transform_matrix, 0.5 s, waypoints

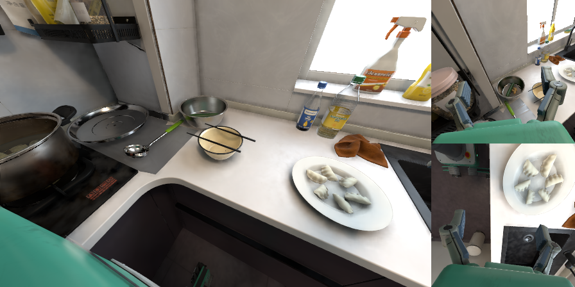R 395 -272 1032, 0 0 -100, 98 -17 0, 116. L 426 536 1330, 88 -44 -17, -45 -89 0, 116. Base. Head 24 40. Camera 120 36 1253, 70 31 -65, 41 -91 0
right matrix: 0.174 0.985 0.003 0.395 0.985 -0.174 0.003 -0.272 0.003 0.002 -1.000 1.032; gripper: 0.116
left matrix: 0.148 -0.448 0.882 0.426 -0.075 -0.894 -0.442 0.536 0.986 0.000 -0.166 1.330; gripper: 0.116
base: 0.000 0.000 0.000
head: 0.418 0.700

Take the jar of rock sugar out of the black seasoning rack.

right matrix: 0.174 0.985 0.003 0.394 0.985 -0.174 0.002 -0.272 0.003 0.002 -1.000 1.033
left matrix: 0.134 -0.396 0.908 0.431 -0.056 -0.918 -0.392 0.647 0.989 0.002 -0.145 1.331
